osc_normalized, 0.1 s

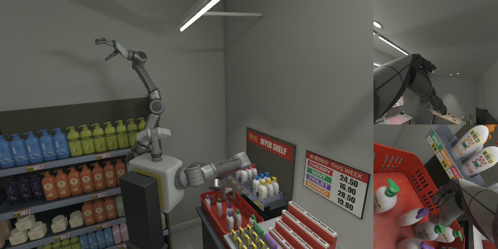R 596 -251 823, 3 -25 -97, 96 -26 10, 35, tips 14 25 134, 26 76 136, 7 76 135, -11 43 71. L 60 357 2043, -63 76 -17, 57 30 -77, 104, tips 9 10 133, 25 -112 135, 6 -113 135, -11 -113 131. Base. Camera -729 -760 1855, 81 54 -25, 54 -84 -7

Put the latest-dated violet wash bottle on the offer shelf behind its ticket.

[-0.001, 0.003, -0.011, 0.003, 0.003, 0.054, 0.32, 0.000, 0.000, 0.000, 0.000, 0.000, 0.000, 0.000, 0.000, 0.000, 0.000, 0.000, 0.000, 0.000, 0.000, 0.000, 0.000, 0.000, 0.000, -1.00, 0.000, 0.000, 0.000, 0.000, 0.000, 0.000, 0.000, 0.000, 0.000, 0.000, 0.000, 0.000, 0.000, 0.000, 0.000]
